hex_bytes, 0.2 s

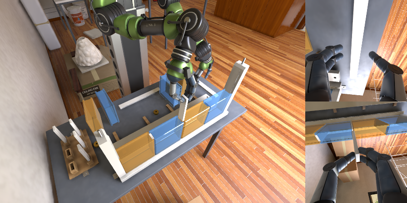R 101 409 384, 22 96 -17, 84 -9 54, 3, tips 0 -8 144, 12 12 146, -12 12 146. L 300 657 787, -3 100 -2, 84 4 54, 62, tips 0 40 146, 12 -39 146, -12 -39 147. Base. Camera 706, -2 74 67, 100 3 0

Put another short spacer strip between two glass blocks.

80A7FE823800800800FFF800800800800800800800800800800800800800800800805800800800800800800800800800800800800
